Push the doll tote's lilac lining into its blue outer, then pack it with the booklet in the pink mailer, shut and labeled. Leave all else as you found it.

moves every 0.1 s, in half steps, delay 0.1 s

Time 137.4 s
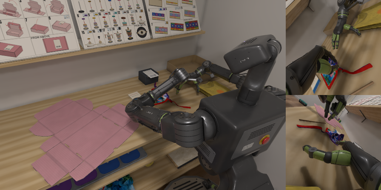C535 R581677524472595491410470468096t607516578i524627613m504640614r485629611l467616594e656635478 L555655485494599514491513401000t520464625i521441626m505462567r490462558l479462555e495640417

L453494537492466494500
L452496536492464494500
L452494536493464495500e510480515
L454494536493466495500
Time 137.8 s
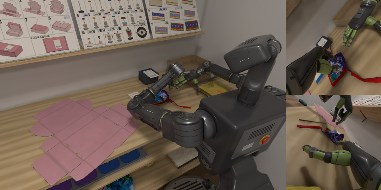C535 R581677524472596491410470468096t607516578i524627613m504640614r485629611l467616594e656635478 L544654494496600506518506402000t520464625i521441626m505462567r490462558l479462555e497638420

L457496533495468494500
L465496524496474495500
L474496516499482498500
L486496509500492500500
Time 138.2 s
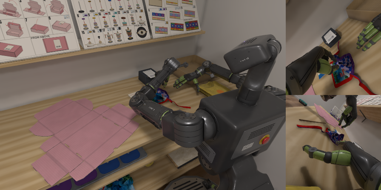C535 R581677524472595491410470469096t607516578i524627613m504640614r485629611l467616594e656635477 L535654501500600500542500409000t520464625i521441626m505462567r490462558l479462555e500634423

L496498501500498500500
hold
hold
R499492496500504497500
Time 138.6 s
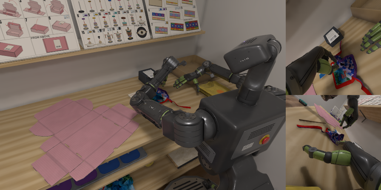C535 R581677524472595491410470468096t607516578i524627613m504640614r485629611l467616594e656635477 L534654502500600500544500410000t520464625i521441626m505462567r490462558l479462555e500634423

R501484492500512494500
R501474486501520492500
R502466480501526492500
R500460479501530492500
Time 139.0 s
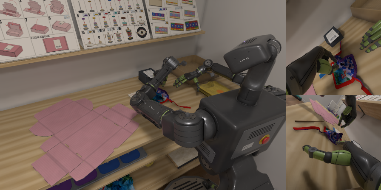C535 R581673522476597494405475479096t607516578i524627613m504640614r485629611l467616594e661634477 L534654502500600500544500410000t520464625i521441626m505462567r490462558l479462555e500634423

R500460479501532489500e545468491
R499462480501532489500e536466493
R499464480501530492500e527470495
R500472484500522494500e520476496
